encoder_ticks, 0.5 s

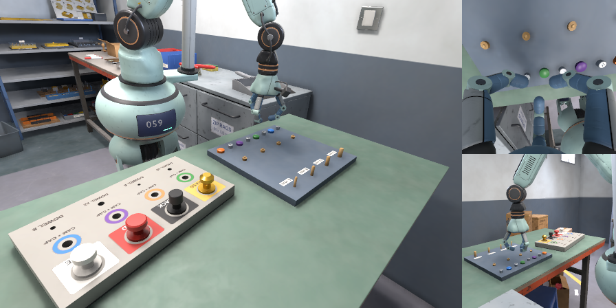R joints -34 28 116 -9 30 165, 345 248 82, 0 0 -100, -55 -83 0, 35, tips 0 -26 132, 22 13 132, -22 13 132. Torso joints 282. Base. Camera 922 -316 383, -70 53 -47, 59 81 4
1658,2367,3373,1944,2385,3930,35,0,-26,132,22,13,132,-22,13,132,282,0,0,2048

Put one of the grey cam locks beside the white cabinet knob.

1618,2435,3363,1918,2326,3893,36,0,-26,132,22,13,133,-22,13,133,282,0,0,2048
